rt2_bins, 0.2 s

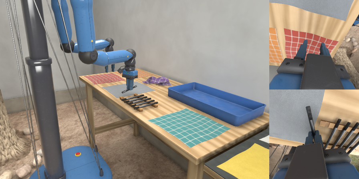R 396 -130 58, 0 0 -100, 40 -92 0, 11. L 420 221 101, -1 0 -100, -100 0 1, 45. Base. Camera -265 -1200 478, 52 79 -32, 84 -54 1

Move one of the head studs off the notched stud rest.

0 134 140 129 128 128 156 254 128 128 128 128 128 128 133 128 128 128
